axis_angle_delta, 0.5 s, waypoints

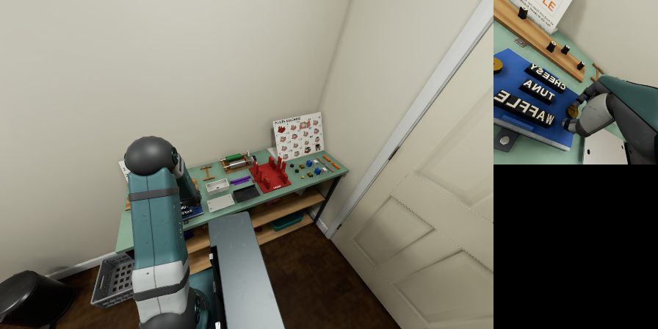R 42 -495 36, 0 -1 -100, -7 -100 1, 16, tips 18 28 124, 15 73 126, 6 44 74. Base. Head -105 41. Camera -81 90 797, -20 -72 -66, -97 26 0

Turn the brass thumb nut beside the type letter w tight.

position: -2.0 1.0 0.0; rotation: 0.11 -0.08 -0.99 2.5; thumb: -0.3 -0.3 0.1; index: -0.1 -0.6 -0.1; middle: 0.0 0.0 -0.1
base: 0.0 0.0 -0.1
